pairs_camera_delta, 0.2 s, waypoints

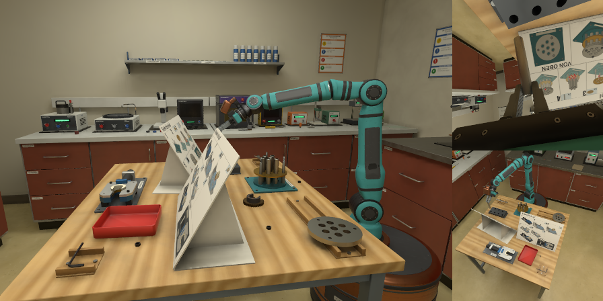R -32 -112 1430, -82 57 8, 7 23 -97, 18. Base. Camera 1262, 0 -97 -23

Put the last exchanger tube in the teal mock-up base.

position x=+21 y=-52 z=-38 rotation rx=+0.1 ry=-1.6 rz=-1.0 grip=-9 | base forward=+0 left=+0 turn_left=+0.0
